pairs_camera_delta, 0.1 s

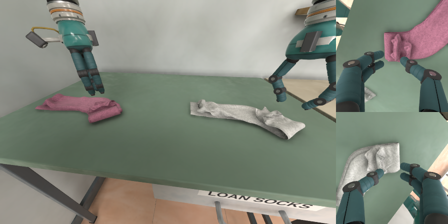R 304 -31 266, 9 90 42, 40 36 -84, 33, tips 0 -26 145, 12 24 147, -12 25 146. L -206 -71 319, 11 90 43, -50 -33 80, 33, tips 0 26 145, 12 -24 146, -12 -24 146. Base. Head 9 36. Camera 358, 0 -81 -58

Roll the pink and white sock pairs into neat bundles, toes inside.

R: position x=+1 y=-1 z=-18 rotation rx=+7.0 ry=-1.5 rz=+3.0 grip=-1 thumb thumb_x=+0 thumb_y=+0 thumb_z=+0 index index_x=+0 index_y=+0 index_z=+0 middle middle_x=+0 middle_y=+0 middle_z=+0 | L: position x=+10 y=-3 z=-14 rotation rx=+6.5 ry=-1.8 rz=+3.4 grip=+1 thumb thumb_x=+0 thumb_y=+0 thumb_z=+0 index index_x=+0 index_y=-1 index_z=+0 middle middle_x=+0 middle_y=-1 middle_z=+0 | base forward=+0 left=+0 turn_left=+0.0
